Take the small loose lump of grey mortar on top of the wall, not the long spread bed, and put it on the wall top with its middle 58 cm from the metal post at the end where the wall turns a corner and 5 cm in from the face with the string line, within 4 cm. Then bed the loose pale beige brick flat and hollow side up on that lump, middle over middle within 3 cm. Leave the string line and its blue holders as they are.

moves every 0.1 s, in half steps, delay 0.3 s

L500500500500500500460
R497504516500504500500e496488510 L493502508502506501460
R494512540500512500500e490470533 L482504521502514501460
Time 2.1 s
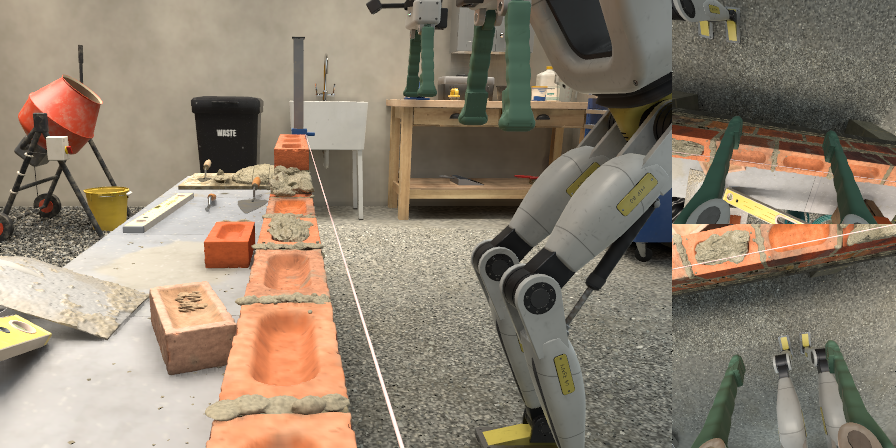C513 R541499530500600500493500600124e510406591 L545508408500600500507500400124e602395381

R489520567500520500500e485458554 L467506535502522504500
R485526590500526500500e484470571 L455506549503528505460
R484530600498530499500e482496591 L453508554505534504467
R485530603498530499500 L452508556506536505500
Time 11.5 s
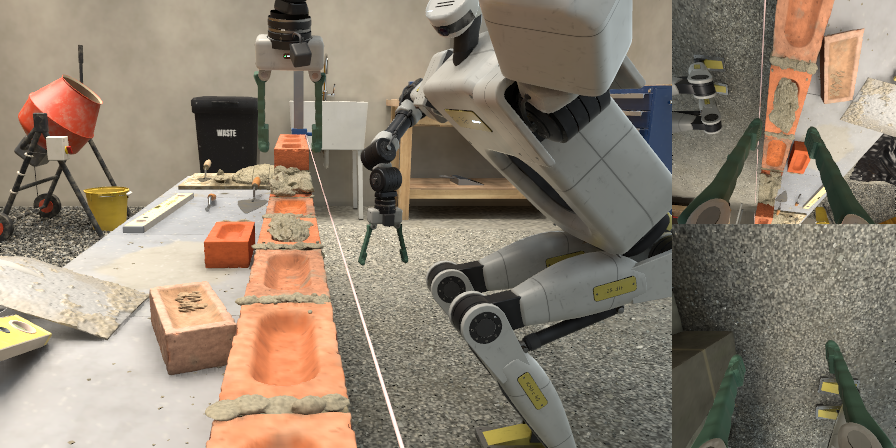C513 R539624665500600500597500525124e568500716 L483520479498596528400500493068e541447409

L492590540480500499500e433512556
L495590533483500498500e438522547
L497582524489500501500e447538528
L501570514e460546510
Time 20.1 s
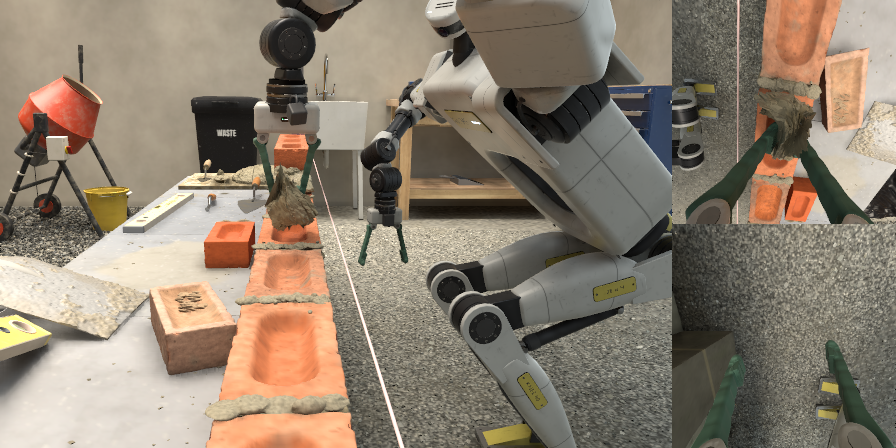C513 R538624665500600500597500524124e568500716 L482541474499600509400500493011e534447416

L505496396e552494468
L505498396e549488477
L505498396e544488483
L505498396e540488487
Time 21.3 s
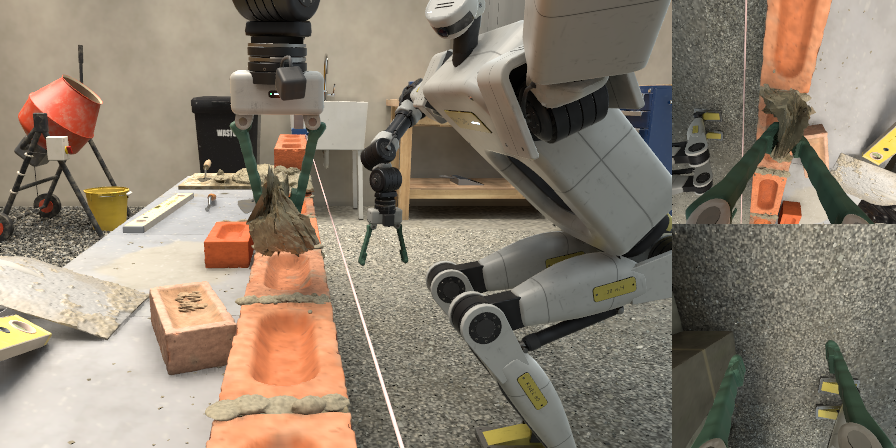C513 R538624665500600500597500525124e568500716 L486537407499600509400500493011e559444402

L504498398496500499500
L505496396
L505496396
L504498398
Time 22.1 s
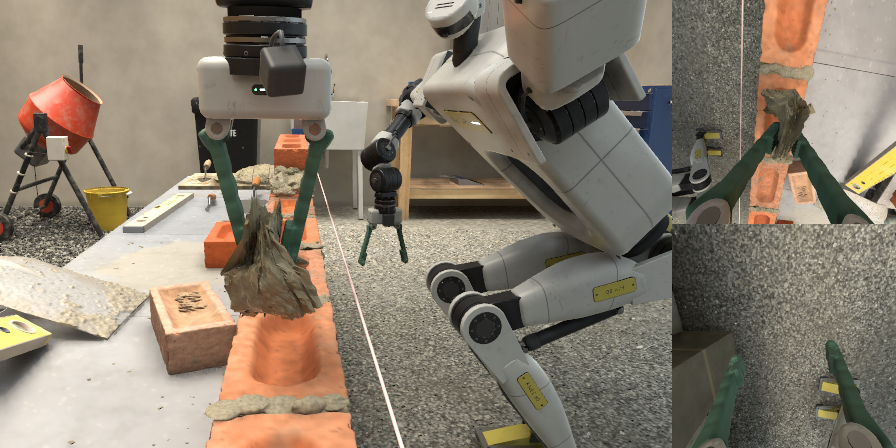C513 R538624665500600500597500524124e568500716 L488536361500600508400500493010e546450404

L501548459
L500554482
L500552494
L500542500
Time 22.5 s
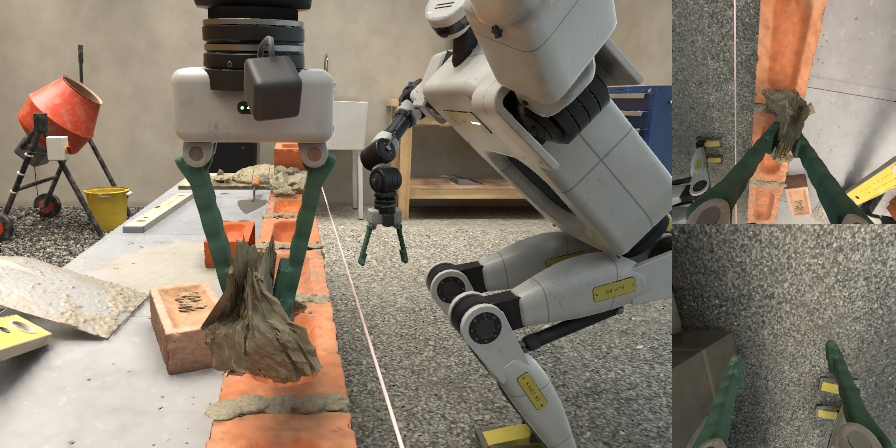C513 R538624665500600500597500524124e568500716 L488543346500600508400500493010e537461404

L500530500
L500522500
hold
hold
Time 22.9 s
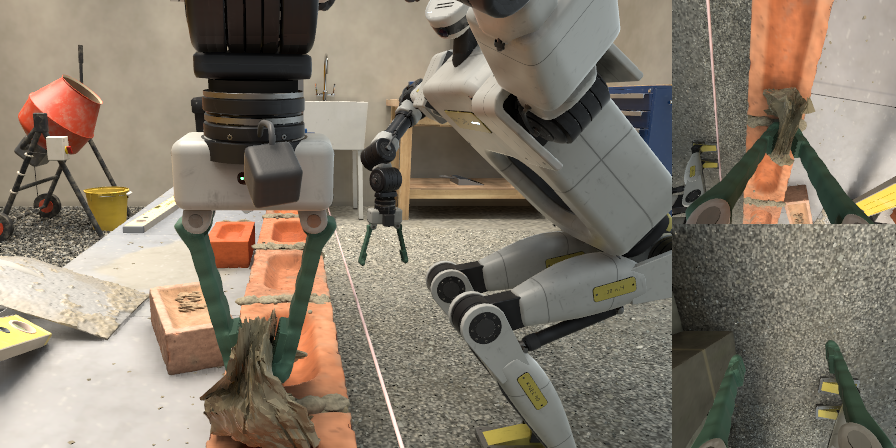C513 R539624665500600500597500524124e568500716 L488551345499600507400500493011e538465401

hold
L498500499
hold
hold
hold
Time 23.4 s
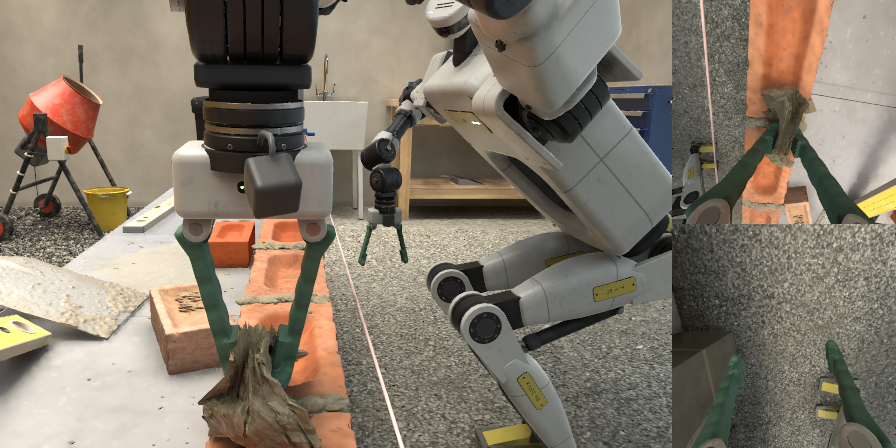C513 R539624665500600500597500524124e568500716 L488551345499600507400500493011e538465401

hold
L500500500
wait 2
L500500500
L500502500500500500540
L500502500500500500540
L500502500500500500540
L498502499500500500540
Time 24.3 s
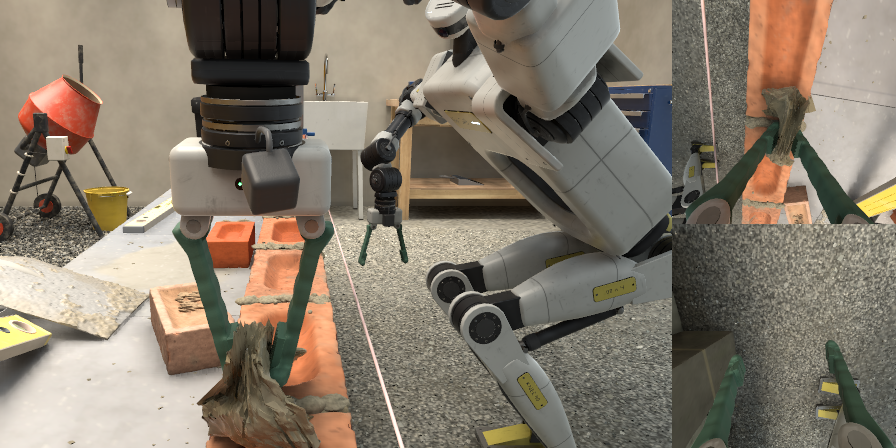C513 R538624665500600500597500524124e568500716 L488551345500600507400500493010e538465401

L500500500500500500532
hold
hold
hold
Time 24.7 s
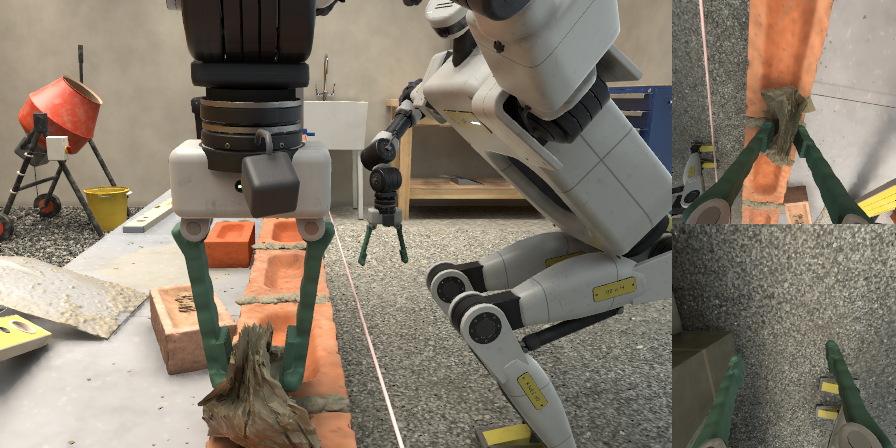C513 R538624665500600500597500524124e568500716 L488551345500600507400500493045e538465401

L500498500
L501482498
L501464498
L500440497
L498422496
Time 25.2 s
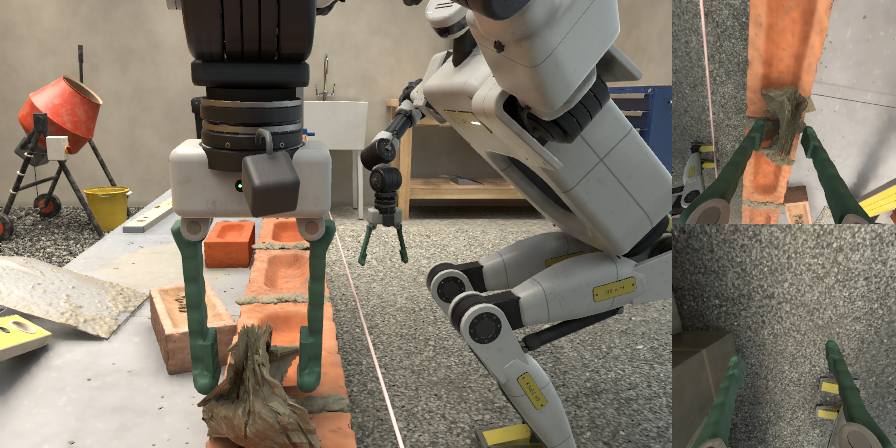C513 R538624665500600500597500524124e568500716 L488551345500600507400500493056e538464401

L495416496498500499500
L495418496
L495434496
L497456497
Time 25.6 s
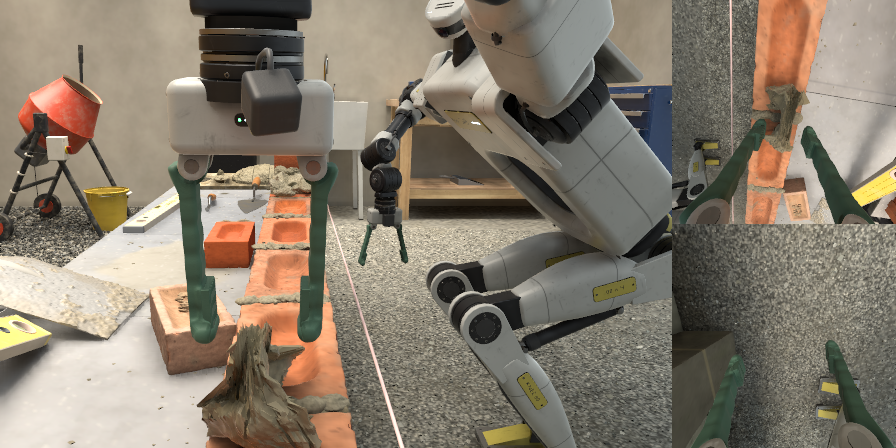C513 R538624665500600500597500524124e568500716 L488536344499600507400500493056e534460406

L498480499
hold
hold
hold
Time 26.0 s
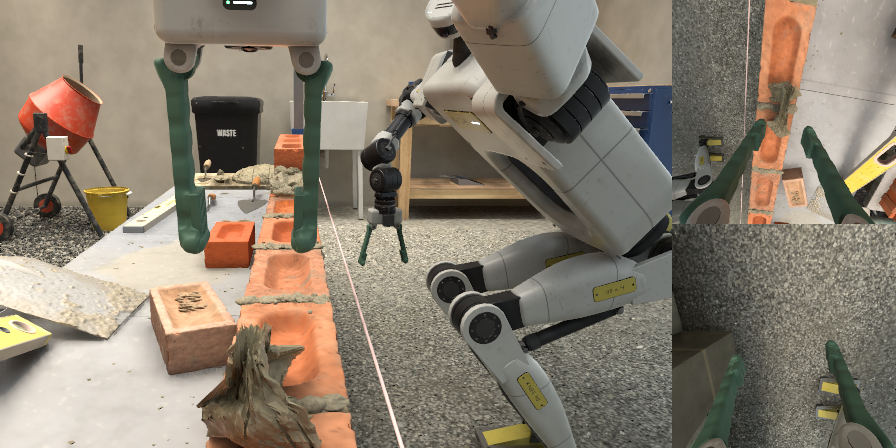C513 R538624665500600500597500524124e568500716 L487523343500600506400500493056e532459409

L500500500
L495502512500500500540
L487504534502498501540
L474504560502494501540e501470520
L466506579502492501540e502466523
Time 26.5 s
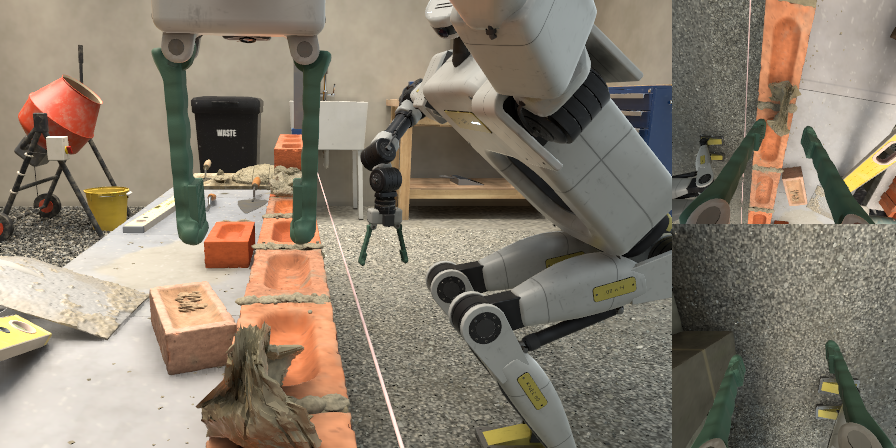C513 R539624665500600500597500524124e568500716 L487524344500600507400500493056e532458409

L461508591501492498540e510464519
L463510595503492500540e519460511
L461508596503492500532e524468505
L460508595503492500500
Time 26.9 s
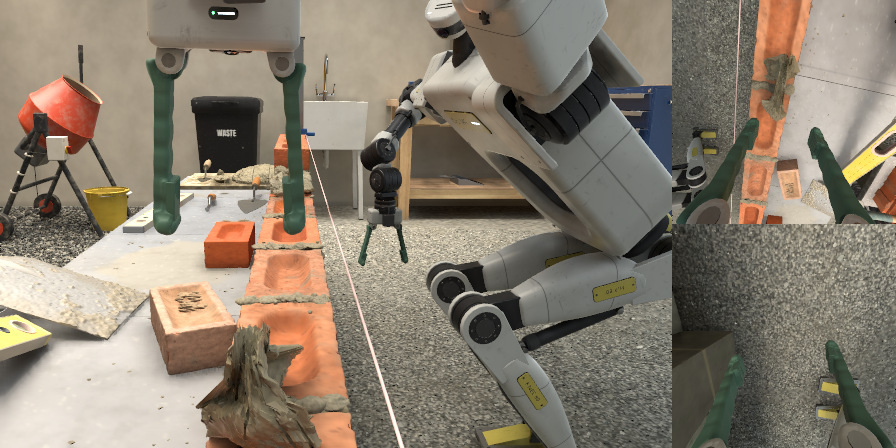C513 R538624665500600500597500525124e568500716 L480525360499600507401500488092e534451413

L460510595503492500500
L461510593504492501500
L461508593504492501500
L460510595504492501500
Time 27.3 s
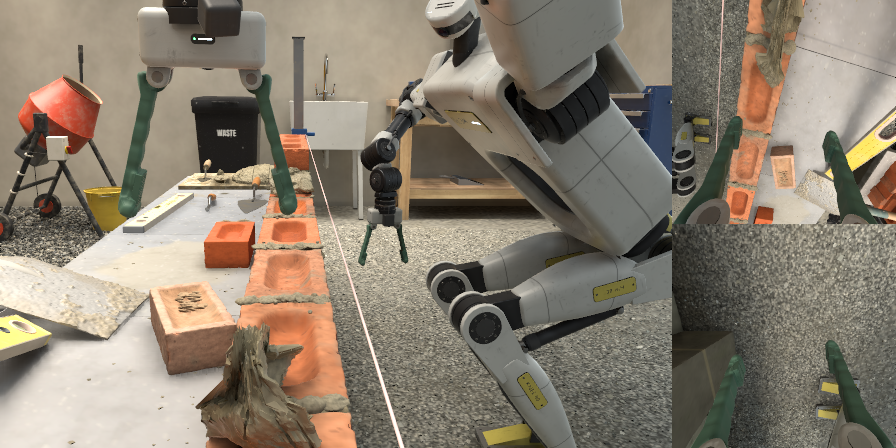C513 R538624665500600500597500524124e568500716 L471527381498600508402500481124e538446414

L458510594504492501500
L460510592504492501500
L461510593502492501500
L461514593502492501500
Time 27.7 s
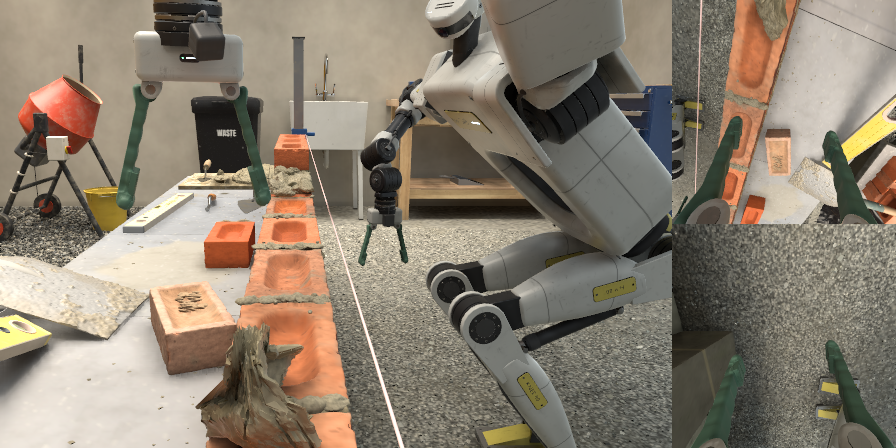C513 R538624665500600500597500524124e568500716 L462529402497599510403500475124e537445415

L463524592504494501500
L467536590504494501500
L472546584503492503500e473532498
L474556578503492503500e471538496
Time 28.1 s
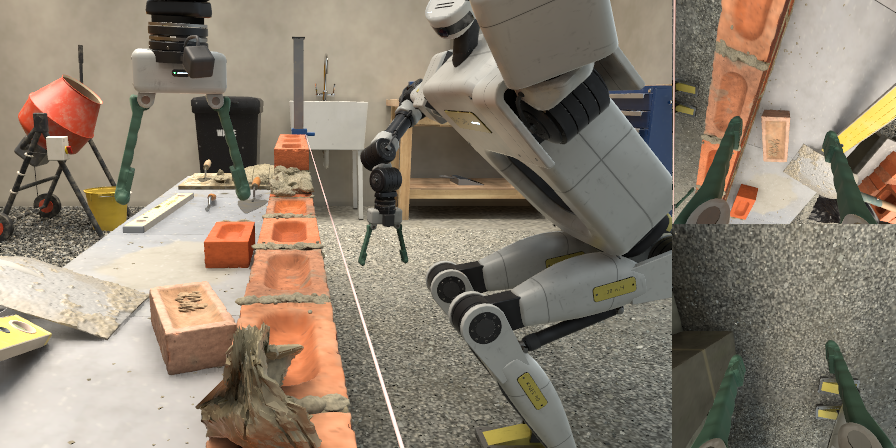C513 R538624665500600500597500525124e568500716 L454533423496599511405500469124e532447419

L481568571504494501500e473538498
L485576566503494500500e473542498
L487580560502494501500
L488584556503494503500
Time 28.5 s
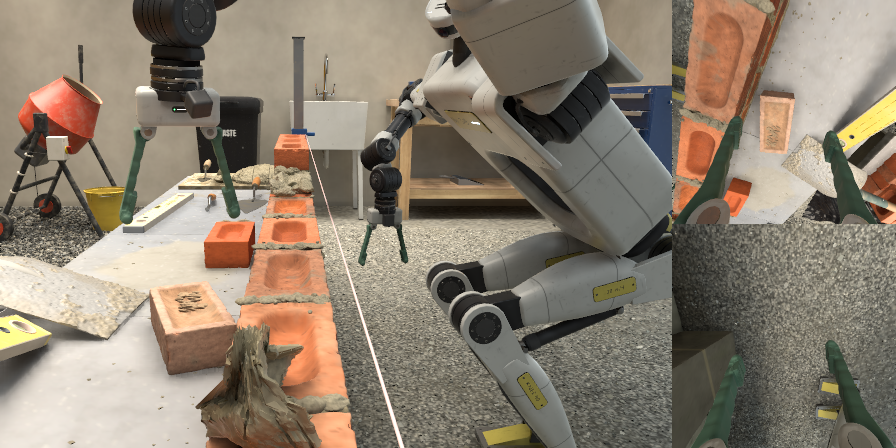C513 R538624665500600500597500525124e568500716 L448545440495599512407500464124e525454420

L491582553
L492574549502496501500
L494560540502496501500e479544500
L496544529e484540497
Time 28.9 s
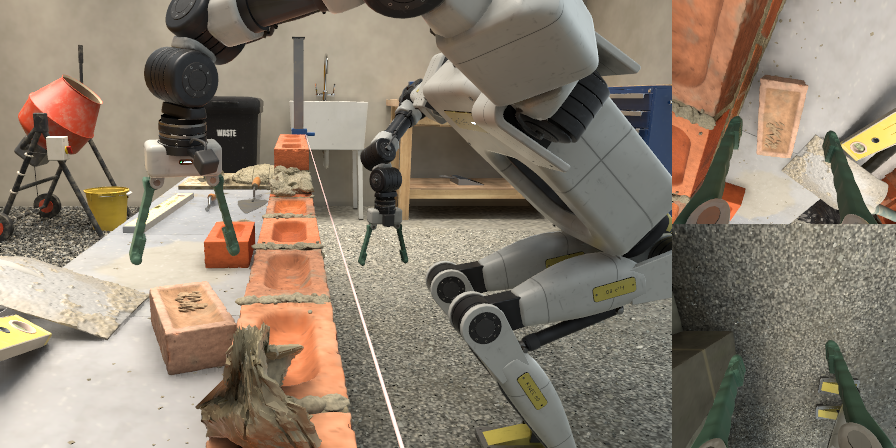C513 R539624665500600500597500524124e568500716 L446563453494599513408500461124e518463421

L497528516502498501500e491530495
Le497512497
L502502501
hold
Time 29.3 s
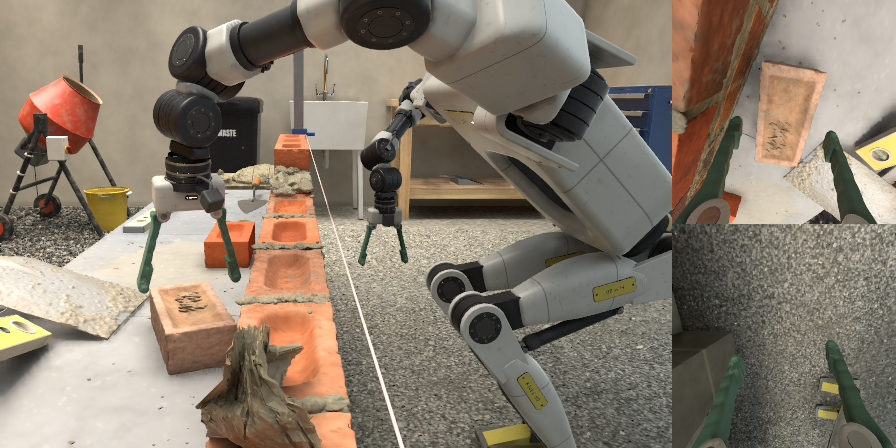C513 R538624665500600500597500524124e568500716 L445574460493599514409500458124e514471421

hold
L497524503
L495546506e487536499
L493558508e483550498
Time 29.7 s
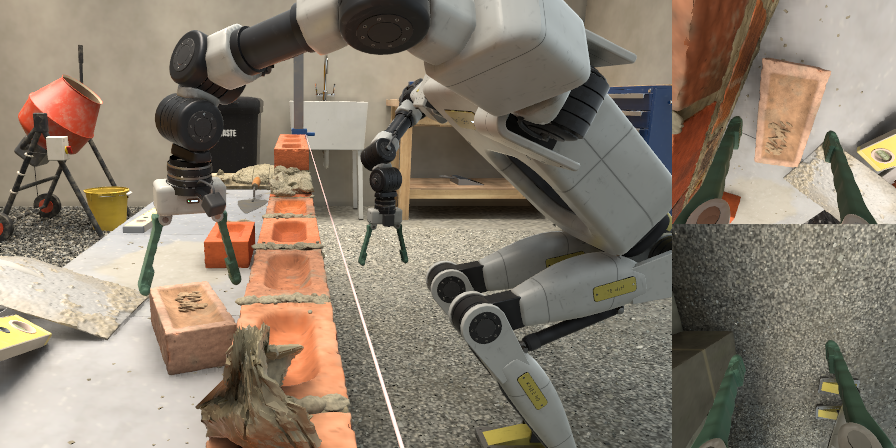C513 R538624665500600500597500524124e568500716 L445574460493599514409500458124e514471421

L495558509e484550500
L496552507e487548499
L498546506e491546498
L496540505500500500500e492542501
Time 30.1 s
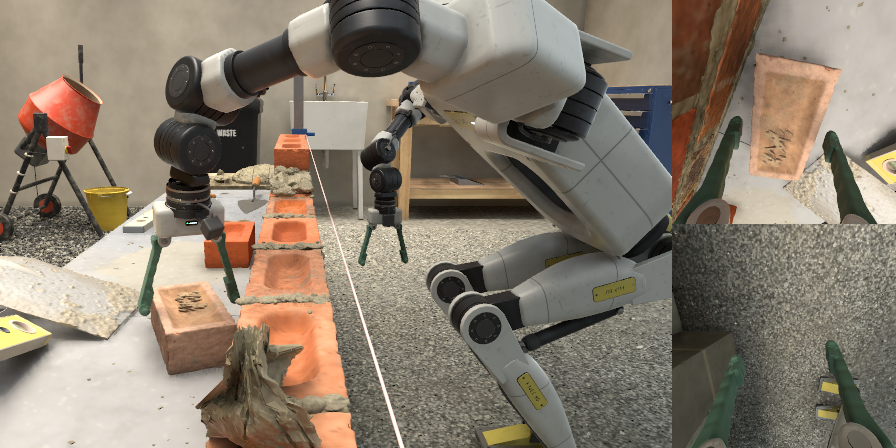C513 R538624665500600500597500524124e568500716 L444585462494599514409500458124e511481422

L499532504e494534500
L499518504e497520500
hold
L500500500
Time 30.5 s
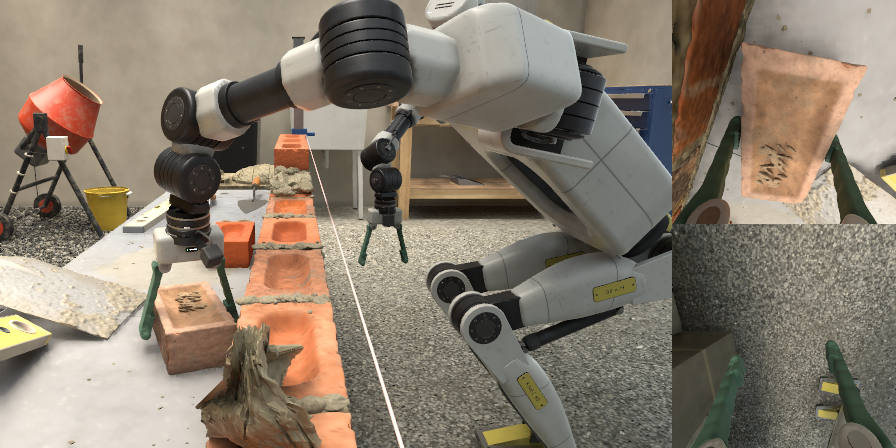C513 R538624665500600500597500524124e568500716 L443594463494599514409500458124e509490422

L500500500500500500460
L500500500500500500460
L500500500500500500460
L500500500500500500460
L500500500500500500460
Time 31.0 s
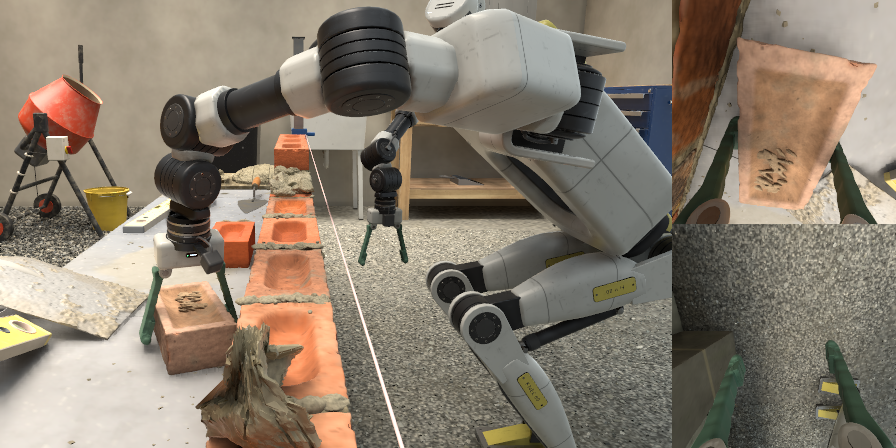C513 R538624665500600500597500524124e568500716 L443595463494599514409500458122e509491422

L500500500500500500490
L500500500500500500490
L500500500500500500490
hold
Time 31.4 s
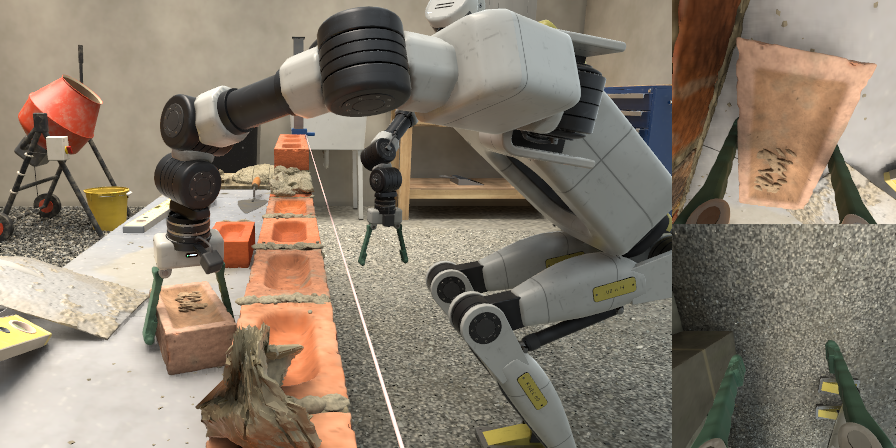C513 R538624665500600500597500524124e568500716 L443595463494599514409500458113e509491422

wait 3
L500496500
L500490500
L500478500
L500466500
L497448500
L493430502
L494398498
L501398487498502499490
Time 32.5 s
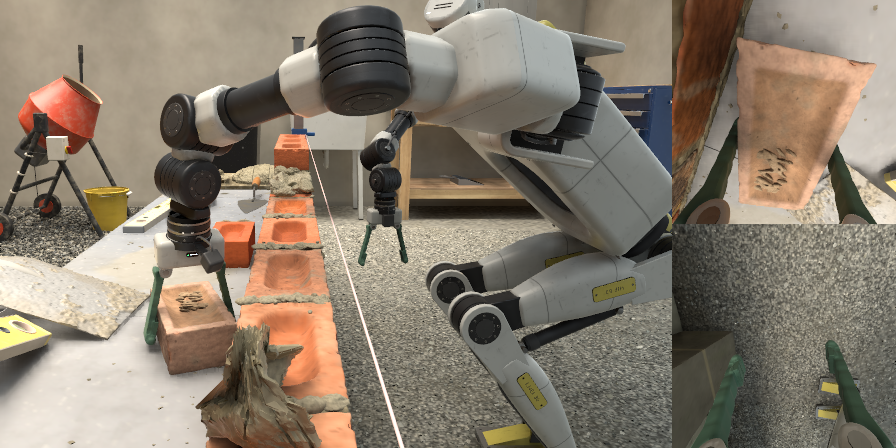C513 R538624665500600500597500524124e568500716 L444593463494599514409501458113e510488421

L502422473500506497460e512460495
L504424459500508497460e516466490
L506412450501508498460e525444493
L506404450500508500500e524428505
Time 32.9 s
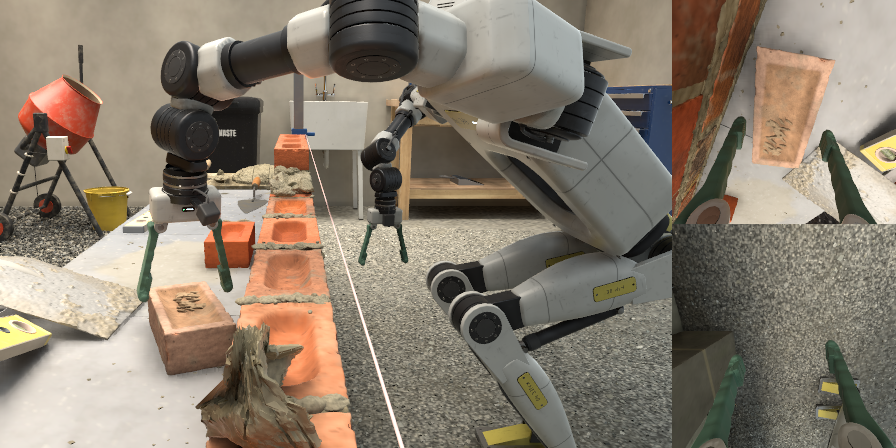C513 R538624665500600500597500525124e568500716 L442573461493599514409499460114e513477421

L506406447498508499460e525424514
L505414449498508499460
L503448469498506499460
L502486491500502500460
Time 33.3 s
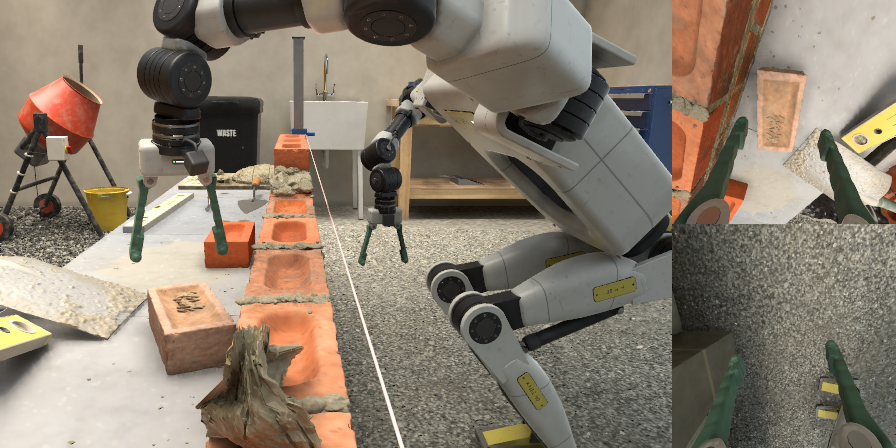C513 R539624665500600500597500524124e568500716 L444553451494599515406499465096e519463420

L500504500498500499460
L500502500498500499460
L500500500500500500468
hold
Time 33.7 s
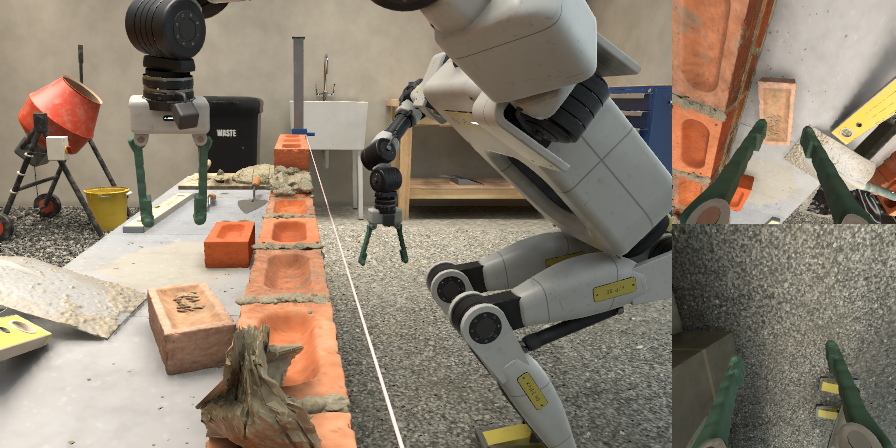C513 R538624665500600500597500525124e568500716 L444544445495599515405500468039e520459421

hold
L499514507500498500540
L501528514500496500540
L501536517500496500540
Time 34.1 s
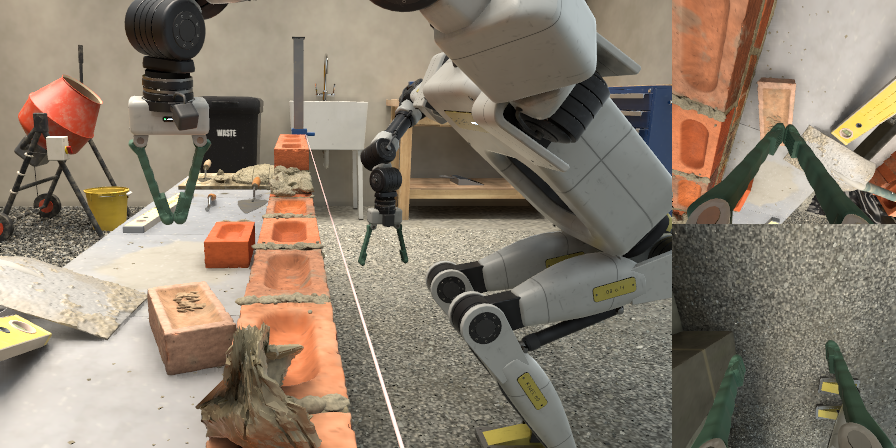C513 R538624665500600500597500525124e568500716 L444544445495599515405500468000e520459421

L498536517500496500540
L500536518500498500540
L500538518500498500540
L498536517500496500540
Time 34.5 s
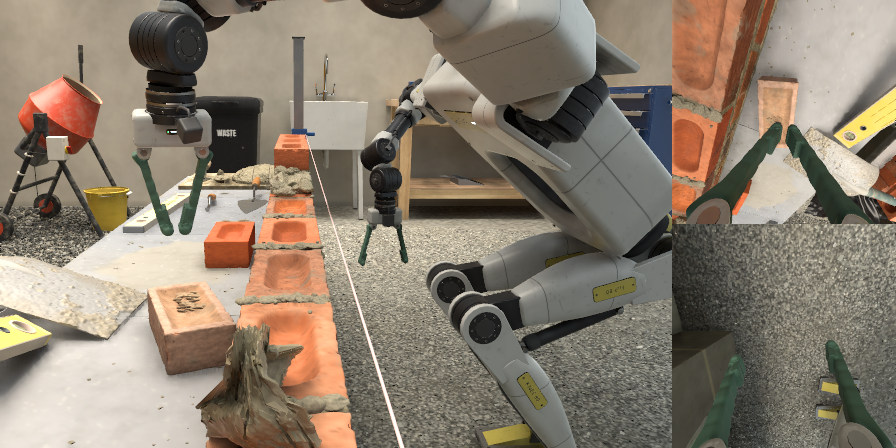C513 R538624665500600500597500524124e568500716 L444550448495599514406500466020e519463420

L498536517502496501540
L500536518502496501540
L501536517500496500540
L500536518500496500500
